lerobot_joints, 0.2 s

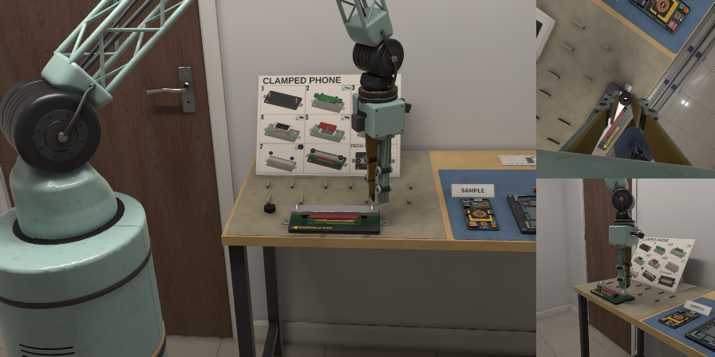R joints 50 48 111 -1 21 -164, 499 -559 93, 0 -1 -100, -91 -42 0, 30. Torso joints 221. Base. Camera -931 -530 801, 89 15 -42, 14 -99 -6
{"j1.pos": 49.9, "j2.pos": 47.7, "j3.pos": 110.5, "j4.pos": -0.9, "j5.pos": 21.3, "j6.pos": -163.7, "grip.pos": 17, "t1.pos": 220.5, "forward.pos": 0.0, "left.pos": 0.0, "turn_left.pos": 0.0}

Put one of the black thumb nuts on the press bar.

{"j1.pos": 49.3, "j2.pos": 47.8, "j3.pos": 111.3, "j4.pos": 0.2, "j5.pos": 21.0, "j6.pos": -166.6, "grip.pos": 12, "t1.pos": 220.5, "forward.pos": 0.1, "left.pos": -0.2, "turn_left.pos": 0.0}
